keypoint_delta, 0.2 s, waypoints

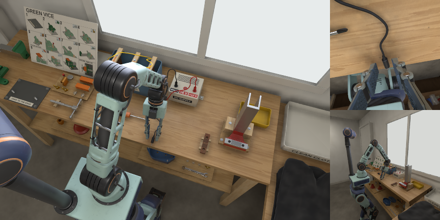R -70 1056 461, -11 88 -46, 98 1 -22, 34. Base. Camera 1091, -1 87 49, 100 1 0

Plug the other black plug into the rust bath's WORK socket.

R502510498500500502500500502 B499500501
